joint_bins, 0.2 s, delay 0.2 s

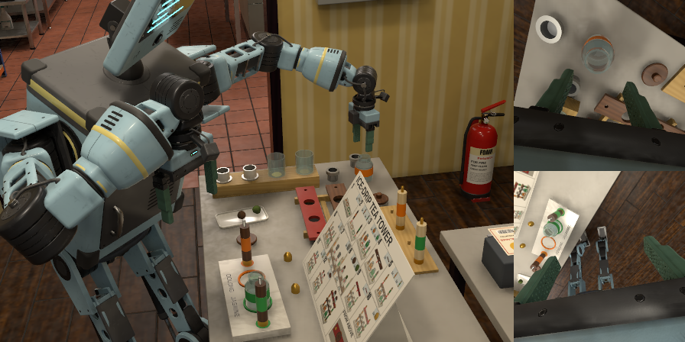R joints 117 37 -64 112 -72 115 -100, 400 -166 435, 0 0 -100, 0 -100 0, 110. L joints 121 102 -118 77 -88 73 -146, 261 732 136, -1 0 -100, 86 -52 -1, 66. Torso joints 458. Base. Camera 1149 -885 1055, -55 68 -48, 79 61 -6

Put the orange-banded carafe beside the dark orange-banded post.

128 128 128 128 128 128 128 255 128 127 127 126 130 128 127 153 128 128 128 128
